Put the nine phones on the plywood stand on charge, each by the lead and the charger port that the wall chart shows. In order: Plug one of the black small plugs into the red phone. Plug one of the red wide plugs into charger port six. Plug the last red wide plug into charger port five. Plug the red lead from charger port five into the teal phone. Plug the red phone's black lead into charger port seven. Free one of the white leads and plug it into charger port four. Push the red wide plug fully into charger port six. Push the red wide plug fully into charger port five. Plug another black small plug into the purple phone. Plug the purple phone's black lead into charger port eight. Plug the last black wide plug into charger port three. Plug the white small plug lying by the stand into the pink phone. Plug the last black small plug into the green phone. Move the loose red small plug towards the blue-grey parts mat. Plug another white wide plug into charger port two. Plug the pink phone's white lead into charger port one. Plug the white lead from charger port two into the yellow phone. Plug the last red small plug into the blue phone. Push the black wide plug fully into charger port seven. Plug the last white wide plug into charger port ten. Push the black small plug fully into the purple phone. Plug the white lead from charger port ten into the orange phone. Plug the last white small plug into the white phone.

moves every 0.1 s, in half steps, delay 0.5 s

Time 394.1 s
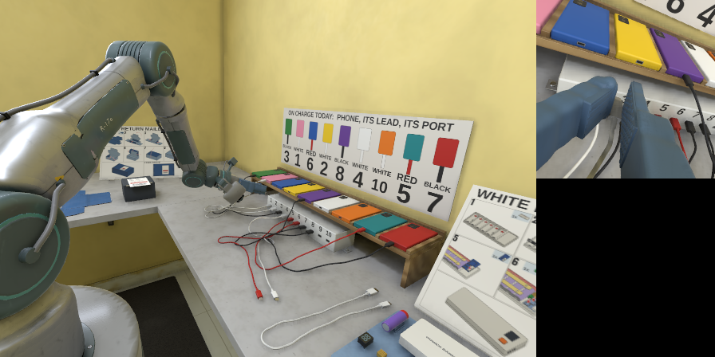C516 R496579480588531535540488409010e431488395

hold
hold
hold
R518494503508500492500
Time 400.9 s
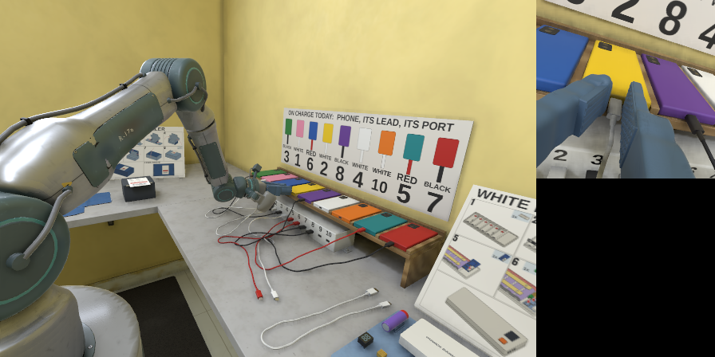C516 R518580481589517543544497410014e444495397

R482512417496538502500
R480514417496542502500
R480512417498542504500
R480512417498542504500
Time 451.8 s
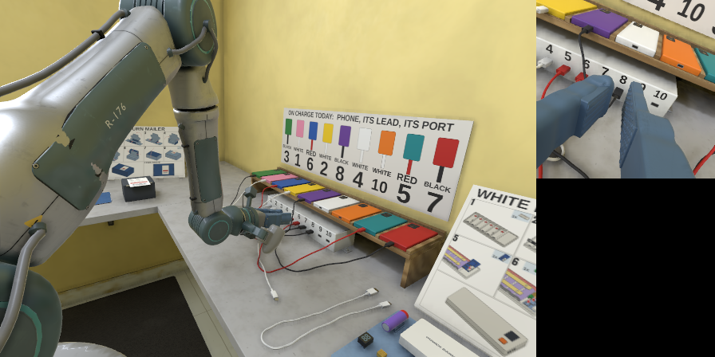C516 R512584423572524565568495426013e459477357

hold
R515500535
R529504571
R534506592
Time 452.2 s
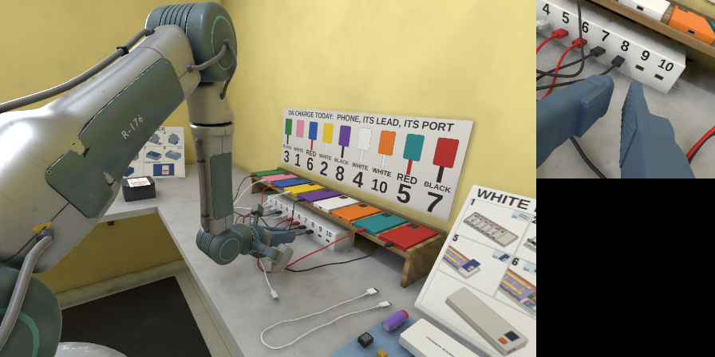C516 R515594420568529567571495430013e465482360

R526504589
R515502579
R507500560
R501498534
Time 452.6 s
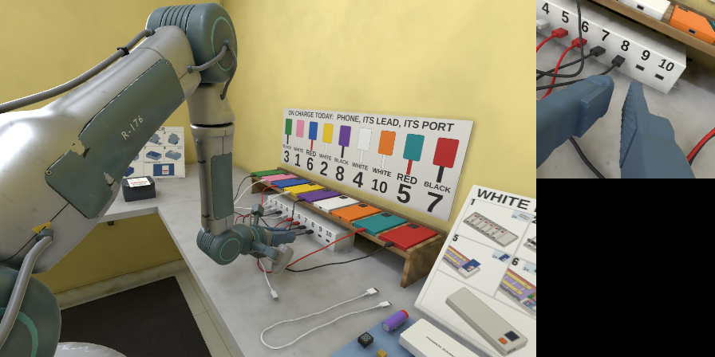C516 R515594422568529567571495430013e465483360

hold
hold
R500496498
R500498500500500500504
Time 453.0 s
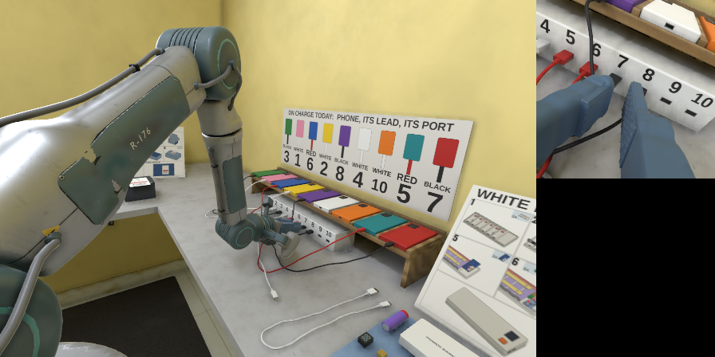C516 R521596440568529567571495430013e466489364

R504502504500502500500
R508506506
R508508506500502498500
R506508502
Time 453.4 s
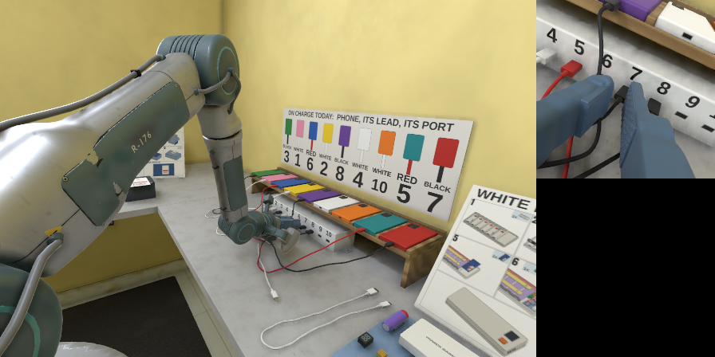C516 R521596445568530567571495430013e466490365

R502506502
R502504500500502500492
R504502498
R504500498500504500500
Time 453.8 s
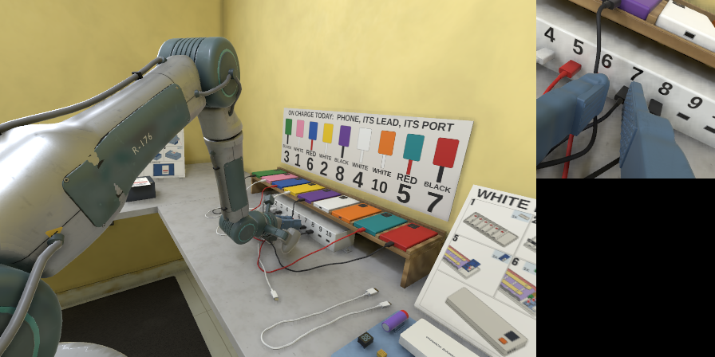C516 R522598446569530566571495429017e466492366

R506498496
R506496498
R508496500
R510496502
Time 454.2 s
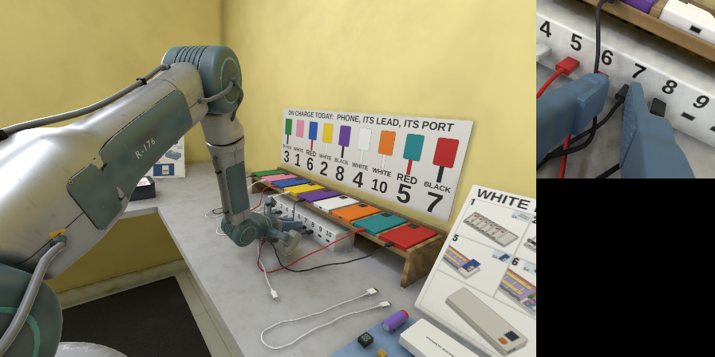C516 R524599447570529566570494429017e466494367

R512496507
R512496507
hold
hold
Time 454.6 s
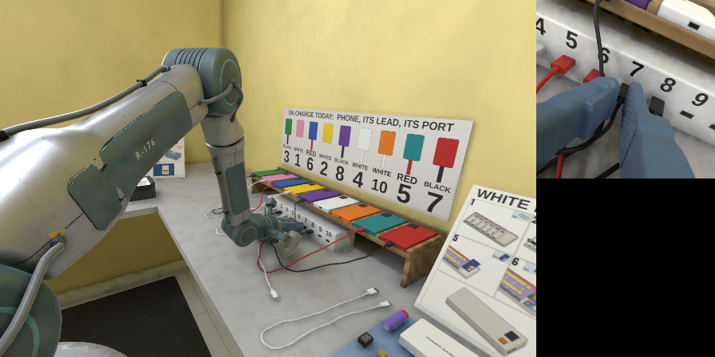C516 R524600447571530564569494427008e467495367

R502496502
R496496498502500500508
R494494496
R492490492
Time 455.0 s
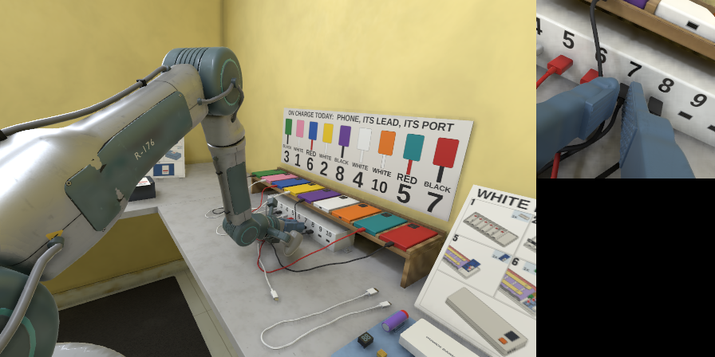C516 R525600447570530564569494428008e467495367

R490482490500498498500
R488476489500496498504
R485476487
R481480485
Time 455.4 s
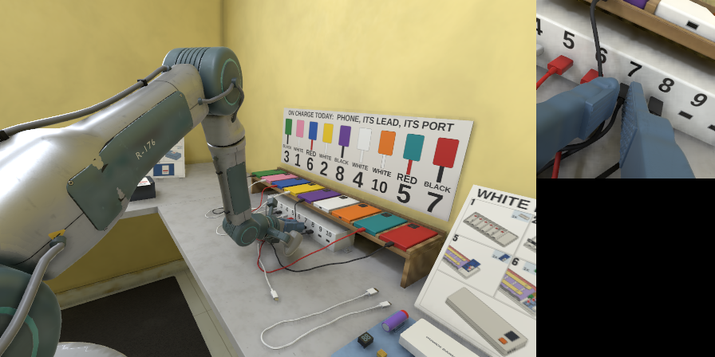C516 R525600447570530564569495427009e467495367

hold
hold
R500498498
hold
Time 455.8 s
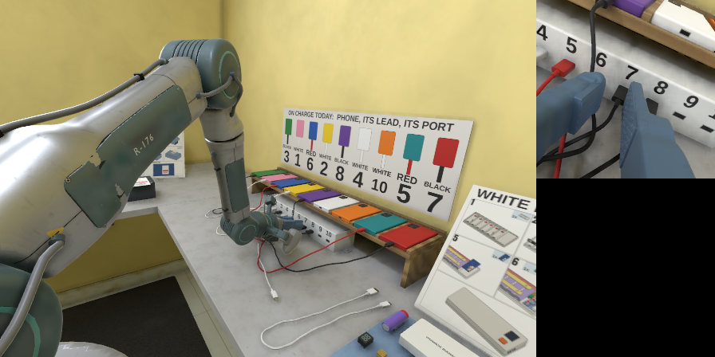C516 R523597445570529566570494429020e466492366

hold
R477490477
R456482456500500500505
R447470436
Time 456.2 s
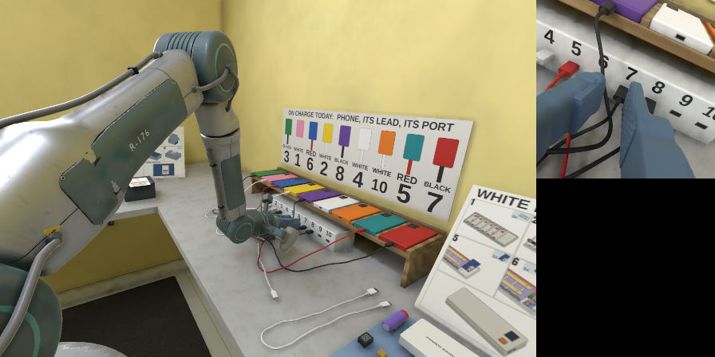C516 R521595444570529566570494429020e465489365

R457466424500500500518
R496476414500508500500
R536490411498516500500
R560502410498522500500
R564502407498524500500
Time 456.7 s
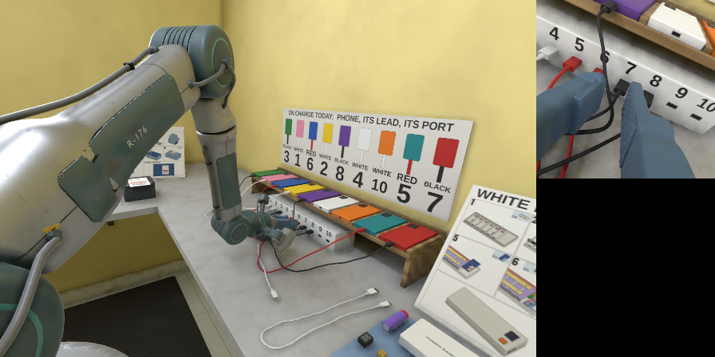C516 R517594439569529566570494429022e462487364

R562500405496526500500
R562500407496528502500
R562500407498528502500
R562502407498528500500
